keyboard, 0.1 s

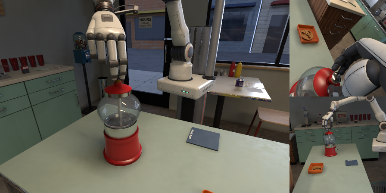R -94 122 515, -1 100 0, 24 0 -97, 38, tips 21 36 176, 34 96 178, 9 96 178, -14 57 94, -30 55 85. Base. Camera 450, 0 38 93, 100 1 0

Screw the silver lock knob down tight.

> r1 s1 q9 x1
